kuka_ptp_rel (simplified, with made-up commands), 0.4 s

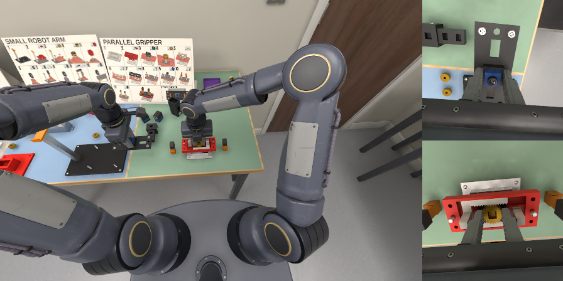R joints -18 46 22 100 -39 56 63, 406 21 72, 0 0 -100, 0 -100 0, 28. L joints 4 13 0 112 -25 56 -79, 394 271 132, 0 0 -100, -100 -1 0, 29. Torso joints 431. Base. Head -4 58. Camera 41 -4 670, 53 -4 -85, -7 -100 0

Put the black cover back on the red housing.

R: PTP_REL {A1 -0.01, A2 0.45, A3 -0.33, A4 0.24, A5 -0.34, A6 -0.70, A7 0.23}
R: GRIP(1.0)
L: GRIP(0.1)
